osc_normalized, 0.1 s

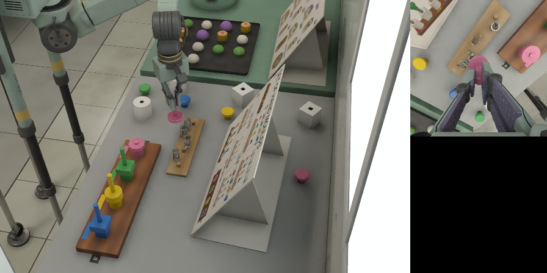R 647 -188 156, 0 0 -100, -78 -62 -1, 9. Base. Camera 992 -1255 1081, -17 70 -69, 98 21 -2

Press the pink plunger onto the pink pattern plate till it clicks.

[-0.106, -0.110, 0.005, -0.003, -0.006, -0.028, 1.00, 0.000, 0.000, 0.000]
